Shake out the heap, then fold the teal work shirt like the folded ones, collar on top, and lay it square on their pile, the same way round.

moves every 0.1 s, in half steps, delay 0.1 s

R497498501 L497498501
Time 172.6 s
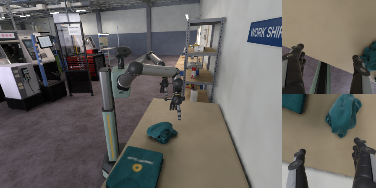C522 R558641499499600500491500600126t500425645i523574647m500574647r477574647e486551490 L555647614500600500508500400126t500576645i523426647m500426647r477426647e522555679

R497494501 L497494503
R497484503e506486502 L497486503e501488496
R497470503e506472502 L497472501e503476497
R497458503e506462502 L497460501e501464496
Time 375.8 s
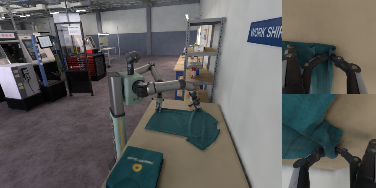C522 R653705629539591516462500592027t500477644i523602630m500522646r477603629e581606565 L546704647502600506534493594001t500512643i523408638m500494643r477408638e525590699

Ri500502498 L498504499t500501501i500498498m500496502r500498498
R499506496 Li500495497m500496503
Rt500502500i500502498m500497500 Lt500502501i500495496m500495503
Ri500501499m500496499r500499501 L500502500t500504501i500493494m500493503r500495497
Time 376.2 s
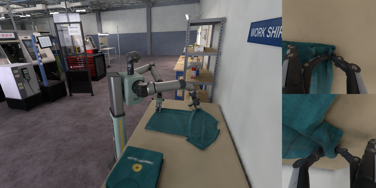C522 R653704629539591516462500592029t500475645i523601631m500522646r477603629e581606565 L546704647502600506534494594002t500513643i523408638m500493643r477408637e525590699

Rt500510497i500499501m500485495r500497503 Lt500506501i500493494m500490503r500492493
Rt500502500i500502498m500499500r500499500 Lt500506501i500493494m500489503r500491493
R498504499t500504499i500502498m500495499 Lt500505501m500488503r500494495
Rt500508498i500499501m500490497r500498502 Lt500504501m500488504
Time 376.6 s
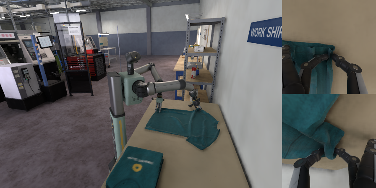C522 R653705629539591516462500593015t500480643i523600632m500513644r477601631e581606565 L546704647502600507534493594008t500517644i523400632m500491644r477401632e525590699

Rt500515495i500496503m500478490r500494504 Lt500499500m500496503
Rt500519492i500494505m500474486 L496504499t500494498i500502502m500503500r500502501
Rt500514495i500493505m500482491r500494505 Lt500489496i500505504m500511497r500505504
R498504499t500510497i500493505m500488495r500493504 L497502501t500486495i500506505m500515494r500506505
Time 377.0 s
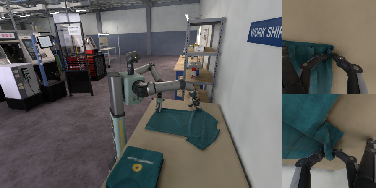C522 R653705629539591516462500593003t500486642i523596634m500506642r477596634e581606565 L546704647502600506534493594010t500518645i523398630m500490644r477398630e525590699

Rt500506499i500494504m500492498r500493504 Lt500502502i500498498m500492504r500498498
Rt500504500i500493504m500495499r500493504 L498502499m500487505
Rt500509497m500488495r500495503 L498502499t500501501i500496497m500498502r500497497
R498504499t500511496i500494504m500486493 Lt500495499i500504503m500506499r500504503
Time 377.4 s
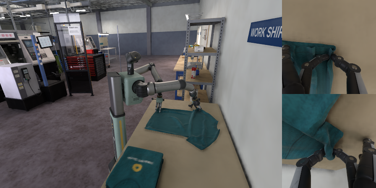C522 R653705629539591516462500593004t500486643i523591639m500507643r477589639e581606565 L546704647502600507533493594003t500513644i523400631m500493643r477400631e525590699

Rt500518492i500494504m500476486r500496503 Lt500488495i500506505m500516493
Rt500522489m500471481r500496503 Lt500481490i500506505m500525486r500506505
Rt500525486i500496502m500466476r500495503 Lt500474485i500506505m500533477r500506505
Rt500526485m500465475r500494503 Lt500473484i500507505m500534475r500507505
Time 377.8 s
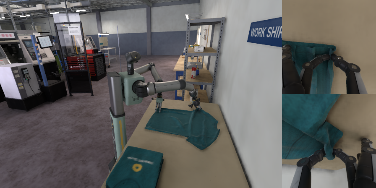C522 R653705629539591517462499592002t500487643i523588640m500506643r477584642e581606565 L546704647502600507533493594000t500512644i523404634m500496643r477404634e525590699

Rt500526485r500495502 Lm500535475r500507504
Ri500494503 Li500507504r500507504
Ri500493504r500498501 Li500507504r500507504
Li500507504r500506504
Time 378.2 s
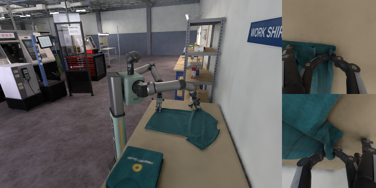C522 R653705629539591517462499592001t500487643i523588640m500506643r477579644e581606565 L546704647502600507534493594000t500512644i523409638m500496643r477410638e525590699

Ri500493504 Li500507504r500506504
Li500507504r500507504
Li500507504
L499504502503500499500i500507504r500507504
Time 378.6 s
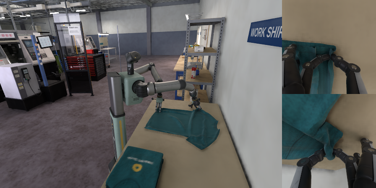C522 R653705629539591517462499592001t500487643i523587641m500506643r477578645e581606565 L546704646502600506534494594000t500512644i523412640m500496643r477413640e525590699

Li500507504r500507504
hold
Li500507504r500507504
hold
Li500506503
Lr500506503
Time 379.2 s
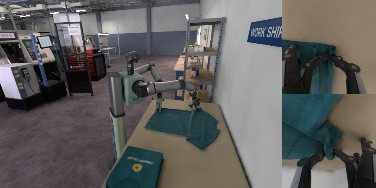C522 R653705629539591517462499592001t500487643i523587641m500506643r477578645e581606565 L546704646502600504534495594000t500512644i523415642m500496643r477415642e524590700

hold
Li500506503
hold
Li500506503
R499498497498502499500 L499502504r500506503
R497488495499506502500 L499496504
R497476495501508503500 L497492501i500506503
R497468495501510503500t500524488i500496502m500468479r500499500 L496488499503500499500i500506503r500505502
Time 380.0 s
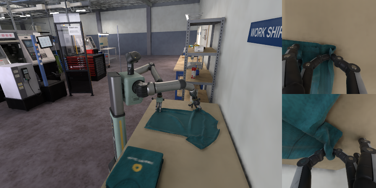C522 R653702628538591516465498594001t500487643i523582644m500506643r477578645e581605564 L546703647502600505534494594000t500512644i523418643m500496643r477419644e524589699

R494462492503510503500t500518492i500496502m500475486r500497501 L495484496i500504502
R491460489503510505500t500513495i500495502m500483492r500496502 L495482496
R491460482503512505500t500511496i500497501m500485493r500498501 L495482494500500500500
R490460480505512506500r500501500 L494480492
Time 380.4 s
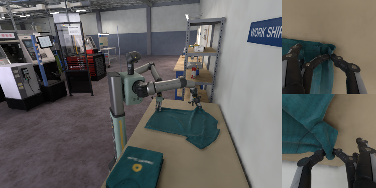C522 R652695627536592515472496596002t500487643i523578645m500507644r477575646e581601562 L546700646502600506534494594000t500512644i523422645m500496643r477422645e524588699

R490458474505514506500t500512495m500484492 L493480489
R487458469504514508500r500502499 L493480487498500499500
R482458463504514508500 L492480485497500501500
R480458458505516506500r500501499e500474460 L491480482
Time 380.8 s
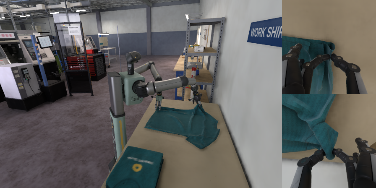C522 R650686621534593514482491598002t500487644i523577646m500507644r477576646e582596555 L545696643502600505534495594000t500512644i523422645m500496643r477422645e523585699

R480460452505516506500e497472455 L488482479
R478464445504516508500t500514494m500481491 L488482477498500499500
R475468440505516510500t500512495m500484492r500501500 L486484477
R474472437506516508500t500514494i500501500m500481491 L486486477497500501500
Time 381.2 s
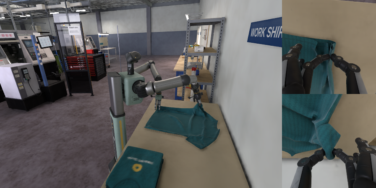C522 R645677608530594514497487599002t500487644i523577646m500507644r477577645e581589539 L542691638502600503534496594000t500512644i523422645m500496643r477422645e524583697

R472478435504518508500t500512495m500483492 L485488474
R473484433504518508500 L486492472
R472490430506516508500t500514494m500481490 L486494472497500501500
R472496430505518510500t500513495m500483492 L486496472e508496482
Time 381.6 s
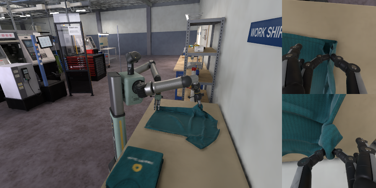C522 R640674594527595513509484598002t500487644i523578645m500507644r477578645e579588528 L540690633501600503534497594000t500512644i523422645m500496643r477422645e525582694

R471500432505518510500 L485500474
R472508435504516508500e482504446 L484504476498500499500
R474514437504516508500m500482491 L484506476
R474518442504518508500 L486506477497500501500
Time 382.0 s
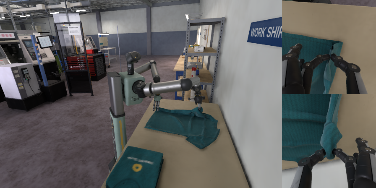C522 R635675579523596514523481595002t500487644i523578645m500507645r477578645e575589513 L537690627501600501534499594000t500512644i523422645m500496643r477422645e527582690

R478524445504516508500t500513494 L488508479
R480528452504516508500 L489512482498500499500
R482532459504516508500 L490514484498500499500
R484532464504514508500 L492514487497500501500
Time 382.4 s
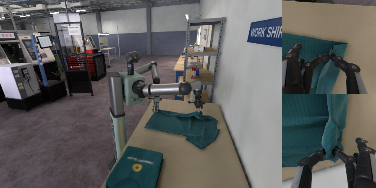C522 R630682566519597515537479590002t500487644i523578645m500507645r477578645e570594501 L535693622500600500534500594000t500512644i523422645m500496643r477422645e530585686

R487534469505514506500 L493514489
R487536475505514506500 L492514491498500499500
R490534480505512506500 L494516492
R492532485503512505500 L495516494
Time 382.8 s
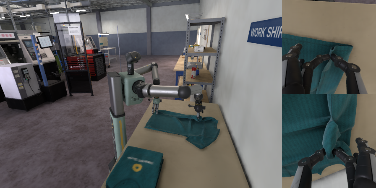C522 R628689561516597516546478586002t500487644i523578646m500507645r477578645e569598497 L534696620500600499534501594000t500512644i523422645m500496643r477422645e531587684

R493530489503510505500 L494514498498500499500
R494530492503510503500e502512501 L496512499
R497526495503510503500e503508503 L496512499
R497526497503508503500e505508506 L496512499
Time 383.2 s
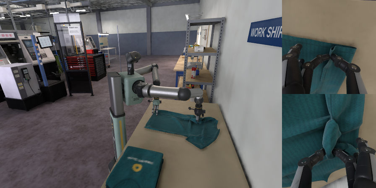C522 R627697558514598517554478581002t500487644i523578646m500507645r477578645e568601496 L534699619500600498534502594000t500512644i523422645m500496643r477422645e532590684

R496516499502506501500
R498504499
R497498501500500500500 L497500501
hold
L497500501499500502500
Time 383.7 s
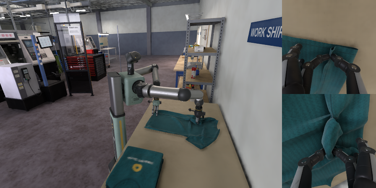C522 R627700558514597518557478579002t500487644i523578646m500507645r477578645e569602496 L534701619500600498534502594000t500512644i523422645m500496643r477422645e533592683

hold
hold
R497498503
hold
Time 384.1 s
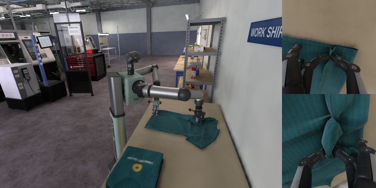C522 R627700558513598518557478579002t500487644i523578646m500507645r477578645e569602496 L534701619499600498534503594000t500512644i523422645m500496643r477422645e533592684

hold
L498498499
L495492494
L492488487
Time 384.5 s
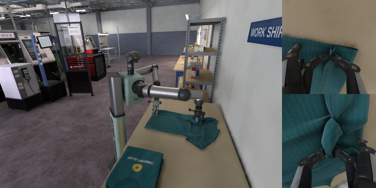C522 R627700558514598518557478579002t500487644i523578646m500507645r477578645e569602496 L534701618499600498534503594000t500512644i523422645m500496643r477422645e533592683

L488488479
L485490474
L485498474
L486504479
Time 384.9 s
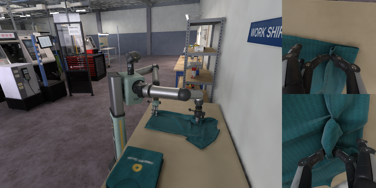C522 R627700558514598518557478579002t500487644i523578646m500507645r477578645e569602496 L531699613499600498534502594000t500512644i523422645m500496643r477422645e534591678

L488506484
L493506489
L495504494
hold
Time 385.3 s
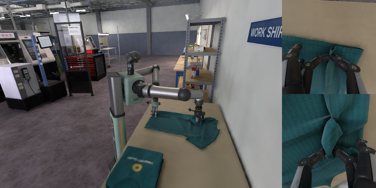C522 R627700558514598518557478579002t500487644i523578646m500507645r477578645e569602496 L530700610499600498534502594000t500512644i523422645m500496643r477422645e535592676

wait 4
Rt500510495i500503498m500486493r500503499 Lt500477487i500497499m500530480r500497499
Rt500500499i500512493m500500499r500513493 L498500499t500491495i500487493m500511494r500487493
Rt500489500i500520487m500514501r500520488 Lt500506500i500486492m500489502r500484491
Rt500486501m500518502r500516490 Lt500511502i500480486m500482504r500482489
Rt500485501i500513491m500519502r500513491 L496498501t500513502i500487491m500480504r500485489
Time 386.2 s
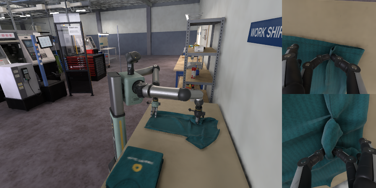C522 R627700558514598518557478579007t500485644i523588640m500510645r477588640e569602496 L530700610499600498534503594000t500513643i523413641m500495643r477413640e536593675

Rt500491501i500507494m500510501r500508493 Lt500509502i500489492m500487503
Rt500496500i500505496m500503500 Lm500496500
R496498499r500503497 L498498499t500501500r500496496
R492494491r500503498 L495496490m500501500r500497498
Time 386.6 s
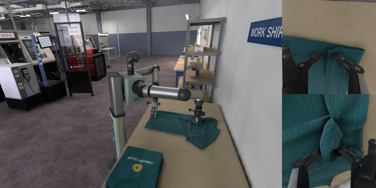C522 R627700558513598518557478579036t500472645i523600631m500526646r477600632e569602496 L530700610499600498534503594029t500524645i523398630m500477647r477401632e536593675

R485490483 L491494481i500498498
R480484477r500503497 L488492473r500497497
R479480474 L486490470
R480472477 L488482473
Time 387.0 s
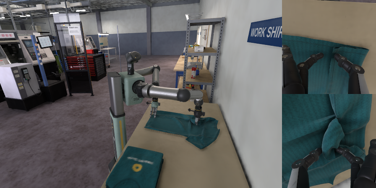C522 R624698554514597518557478579035t500472645i523602629m500526646r477602630e565602491 L528699605499600498534502594028t500524645i523399631m500478647r477398630e537593670

R483464480 L489470475e499476477
R484452484 L491456482
R487444489 L492450487
R491462495 L494468494
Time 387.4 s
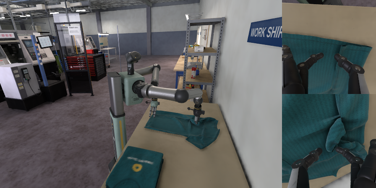C522 R621689550514597518557477579035t500472645i523602629m500526646r477603629e560600486 L527692600499600498534502594028t500524645i523399631m500478647r477397629e536587666

R496486499
hold
hold
hold
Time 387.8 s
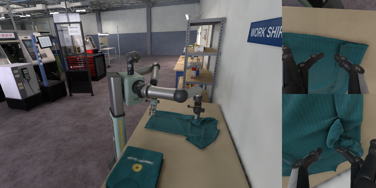C522 R621686549514597518557478579035t500472645i523602629m500526646r477603629e560599486 L527689599499600498534503594028t500524645i523399631m500478647r477397629e536586666

hold
R496490499498494499500t500498500m500502500 L498492499t500502500m500499500
R495482496498486499500 L500486500m500498500
R494474494496476501500 L499480502
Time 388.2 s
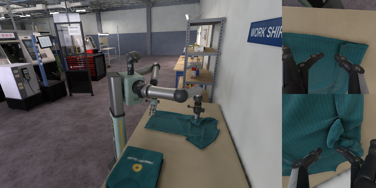C522 R621686549513598517555478580036t500472645i523602629m500526646r477603629e560599486 L526689599499600498534503594028t500524645i523399631m500478647r477397629e536586666

R492468491494470500500 L499474502
R492466493494468500500 L502472501501498498500
R490466493494470500500 L502474501
R490466491492468499500e502476507 L500472500
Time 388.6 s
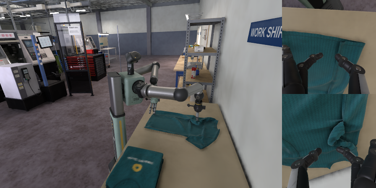C522 R619680547510598516537481591039t500471645i523602629m500527646r477603629e560597486 L527684599500600498533502594031t500525645i523399631m500476647r477397629e535582667

R491464489492468499500 L499472502
R492464491492468499500 L501472503
R492466491494468500500e503472511 L502472501502498501500
R492466491494470500500e501470511 L502474501
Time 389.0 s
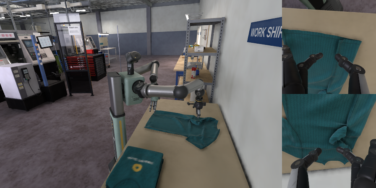C522 R618672544506599512511487599039t500471645i523602629m500528646r477603629e559591487 L528677599500600498533502595031t500525645i523399631m500476647r477397629e533578668

R490464491494468500500e501470511 L500472500
R488466490492468499500e500468513 L500472500e489474501
R490466493492468499500e500470513 L500472500e486466498
R492466493494468500500e500472513 L499474502e484466499
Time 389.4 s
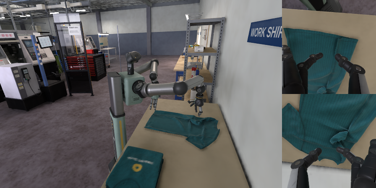C522 R617665542504599509489491599039t500471645i523602629m500528646r477603629e559586488 L529672599499600499532501595031t500525645i523399631m500476647r477397629e531574668

R492466491494470500500e498468514 L501474503501498498500e484468499
R490466491492470499500e498468514 L502472501
R490464491492468499500e498470514 L502472501
R490466491494468500500e496466513 L501472503
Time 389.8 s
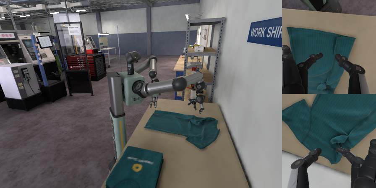C522 R615657539502600504463497593039t500471645i523602629m500528646r477603629e557577490 L530665599500600499531501595031t500525645i523399631m500476647r477397629e527566669

R490466491494468500500e493464515 L500474500
R490466493492470499500e493464517 L500474500502498501500
R490466491492470499500e493466517 L500474500
R492472493494474500500e494472513 L499478502
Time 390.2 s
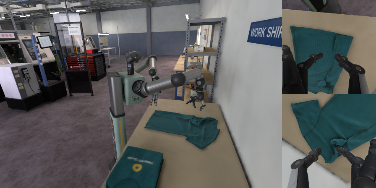C522 R614651537502600500444501583039t500471645i523602629m500528646r477603629e555572492 L530660599500600500531500595031t500525645i523399631m500476647r477397629e526564669

R495480496496482501500e496480511 L499484502
R496490499e499488508 L499490502
R497496501500498500500
hold
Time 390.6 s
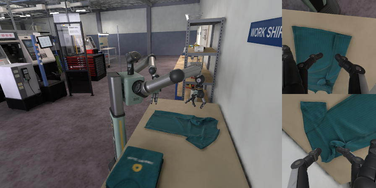C522 R613647536502600497433503574039t500471645i523602629m500528646r477603629e554567493 L531657599500600500530500595031t500525645i523399631m500476647r477397629e525562669

hold
hold
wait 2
L495500503
hold
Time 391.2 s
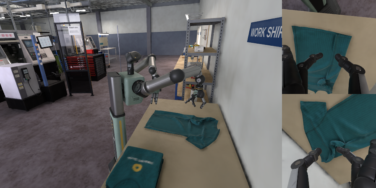C522 R613647536502600498433503574039t500471645i523602629m500528646r477603629e554567493 L531657599500600500530500595031t500525645i523399631m500476647r477397629e525562669

hold
L497498501
hold
Rt500497501i500499501m500503501r500499501
Rt500486504i500492506m500514503r500492506
Rt500474505i500482513m500530504r500482513
Rt500463501i500476515m500535501r500475515
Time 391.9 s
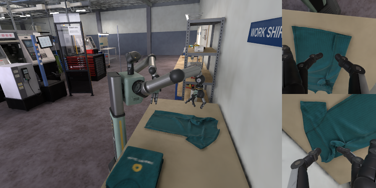C522 R613647536502600498433503574053t500464647i523598632m500535649r477599632e554567493 L530657599500600500530500595031t500525645i523399631m500476647r477397629e525562670

Rt500466497i500479512m500533497r500478512
Rm500521496
Rt500486496
Ri500497501
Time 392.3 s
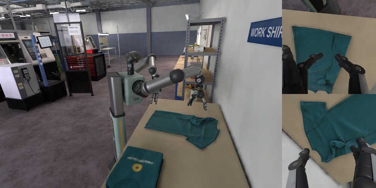C522 R613647536502600498433503574120t500432647i523577646m500570648r477576645e554567493 L530657599500600500530500595031t500525645i523399631m500476647r477397629e525562670

hold
Rt500499499m500500499r500498500
R502498507498502499500t500504500i500496500m500496500r500495501
R507500517496508499500t500507500i500493500m500493500r500492500
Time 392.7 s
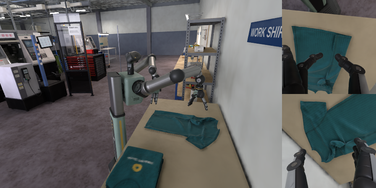C522 R613647536502600498433503574126t500426645i523574647m500574647r477574646e554567493 L530657599500600500530500595031t500525645i523399631m500476647r477397629e525562670

R516506530495514496500t500510500i500490500m500490500r500490500
R523508541493516496500t500510500i500489500m500490500r500489500
R523512545492518498500t500509500i500489500m500489500r500489500
R523514545493520496500t500507500i500489500m500489500r500489500
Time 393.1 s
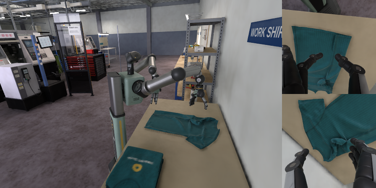C522 R618649543503600493441508580107t500437645i523561647m500561647r477561647e560565504 L530657599500600500530500595031t500525645i523399631m500476647r477397629e525562670

R524516543493522496500t500506500i500489500m500489500r500489500
R523518541493522496500t500506500i500489500m500489500r500489500
R522520543491522495500t500507500i500489500m500489500r500489500
R521522540491522495500t500507499i500496500m500491500r500495500
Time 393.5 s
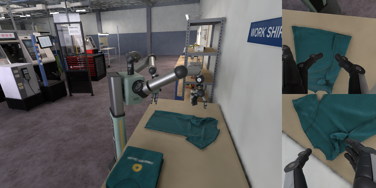C522 R623653552504599486456514588087t500444646i523548647m500549647r477548647e567565517 L530657599500600500530500595031t500525645i523399631m500476647r477397629e525562669

R518524537491522495500t500509499i500496500m500496500r500495500
R516526535493522496500t500509500i500496500m500497500
R515526532493524496500t500499500i500499500m500499500r500499500
R512526527491522495500t500508500i500494499m500493499r500494499e520516563
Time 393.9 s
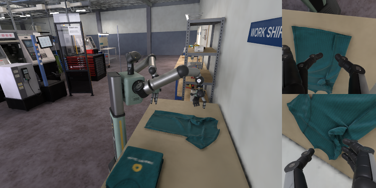C522 R628658559504598480470521593074t500451645i523544647m500543647r477542647e571568527 L530657599500600500530500595031t500525645i523399631m500476647r477397629e525562669

R509528524491522495500t500500499i500498500m500499500r500499500
R508530521491522495500t500504500
R505530516490522497500t500500499m500502500r500501500
R504530514492522498500t500511499i500495499m500496499r500495499
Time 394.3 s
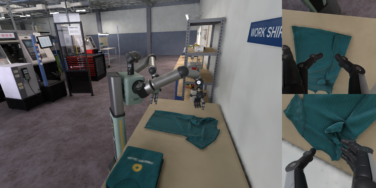C522 R630665564503596472487528595068t500454645i523540647m500540647r477540647e575572539 L530657599500600500530500595031t500525645i523399631m500476647r477397629e525562669

R502534513492524498500t500502500i500501500m500501500r500501500e513530552
R501536511492524499500t500502500i500501500e510528562
R501538511492522499500e510536560
R501540511492522499500t500499500m500501500r500501500e509544557
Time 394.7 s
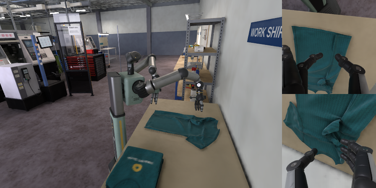C522 R632673567498594466505534594064t500458645i523540647m500540647r477540646e578578550 L531657599500600500530500595031t500525645i523399631m500476647r477397629e525562669

R500544506491522501500e509556557
R501546504491522501500
R499550504494518500500
R497550503496510499500
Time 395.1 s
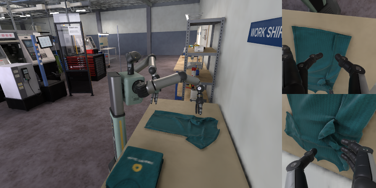C522 R632683568491591461520541589065t500458645i523541647m500541647r477541647e579589561 L530657599500600500530500595031t500525645i523399631m500476647r477397629e525562669

R496540499498504499500
R496530499
R496516501
hold
